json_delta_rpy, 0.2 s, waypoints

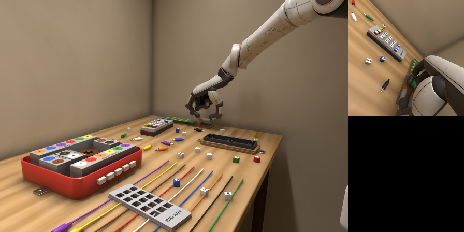R 895 57 44, 11 -12 -99, 75 67 0, 23, tips 24 35 155, 24 99 157, 9 61 93, -14 58 83, -30 58 75. Base. Camera -55 529 281, 92 -32 -21, -33 -94 3

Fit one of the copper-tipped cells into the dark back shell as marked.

{"arm": {"position": {"x": -47.1, "y": 8.0, "z": 2.9}, "rotation": {"roll": 1.6, "pitch": 1.6, "yaw": 0.0}, "grip": 0.06, "thumb": {"thumb_x": 0.9, "thumb_y": 11.7, "thumb_z": -3.6}, "index": {"index_x": 1.6, "index_y": -10.9, "index_z": -3.9}, "middle": {"middle_x": 0.0, "middle_y": 1.1, "middle_z": -2.9}, "ring": {"ring_x": 0.0, "ring_y": 0.9, "ring_z": -3.1}, "little": {"little_x": 0.1, "little_y": 0.8, "little_z": -2.3}}}
